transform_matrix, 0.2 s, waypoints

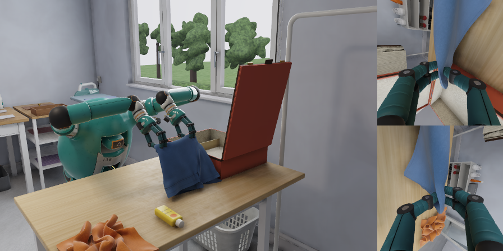R 605 -72 216, 70 5 -71, 71 6 70, 4, tips 0 -9 143, 12 13 146, -12 12 145. L 598 119 217, 70 6 -71, -71 -5 -70, 4, tips 0 13 143, 12 -9 145, -12 -7 146. Base. Camera 1547 -903 624, -66 71 -25, 73 68 -1
right matrix: -0.079 0.710 0.700 0.605 0.997 0.062 0.049 -0.072 -0.009 0.702 -0.712 0.216; gripper: 0.004; thumb: 0.000 -0.009 0.143; index: 0.012 0.013 0.146; middle: -0.012 0.012 0.145
left matrix: 0.074 -0.708 0.703 0.598 -0.997 -0.047 0.057 0.119 -0.008 -0.705 -0.709 0.217; gripper: 0.004; thumb: 0.000 0.013 0.143; index: 0.012 -0.009 0.145; middle: -0.012 -0.007 0.146
base: 0.000 0.000 0.000

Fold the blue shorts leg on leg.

right matrix: -0.078 0.709 0.701 0.604 0.997 0.061 0.049 -0.073 -0.008 0.702 -0.712 0.217; gripper: 0.000; thumb: 0.000 0.012 0.130; index: 0.012 -0.007 0.137; middle: -0.012 -0.005 0.137
left matrix: 0.074 -0.707 0.704 0.596 -0.997 -0.047 0.057 0.118 -0.007 -0.706 -0.708 0.218; gripper: 0.000; thumb: 0.000 -0.009 0.132; index: 0.012 0.008 0.136; middle: -0.012 0.014 0.135
